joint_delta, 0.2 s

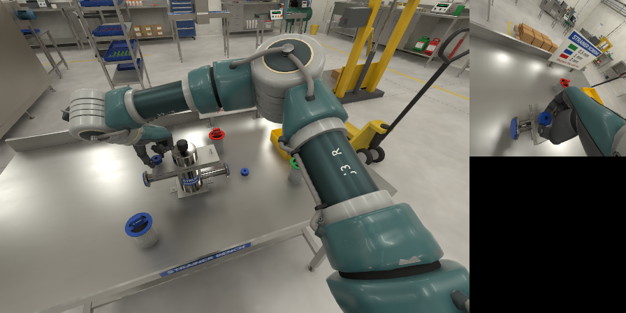R joints 111 7 -107 87 -102 93 -65, 575 59 148, 0 0 -100, 79 -61 0, 14, tips 15 25 125, 15 65 126, 6 43 74, -10 40 66, -21 39 59. Torso joints 670. Base. Camera 133 -27 517, 70 -23 -68, -31 -95 0

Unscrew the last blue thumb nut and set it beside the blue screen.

R500500500501500500500486t502514496i502490496m500500497r500500497l501500497 B500500500
